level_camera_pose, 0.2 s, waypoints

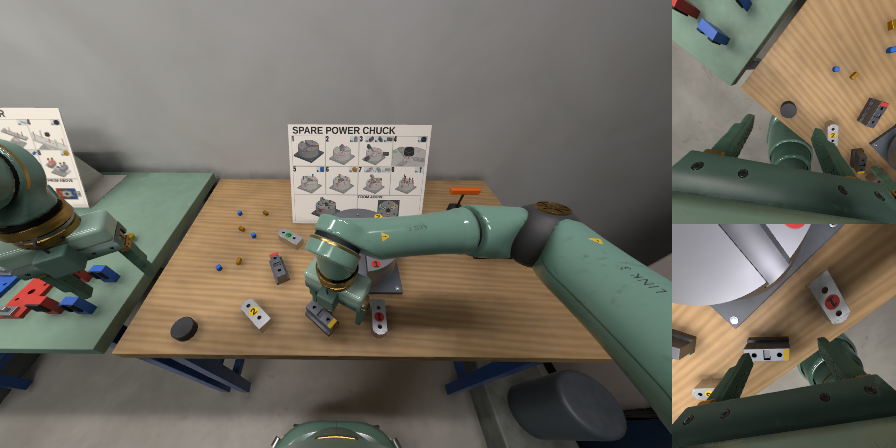R 3 459 199, 1 100 -1, 88 -1 -48, 90. L -375 342 197, 1 100 -1, 88 0 48, 80. Base. Camera 538, 0 72 69, 100 0 0
R501615300501600499588499452090 L406585299501600499588500548080 B500500500

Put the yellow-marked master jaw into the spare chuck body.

R493618300500600499577500436090
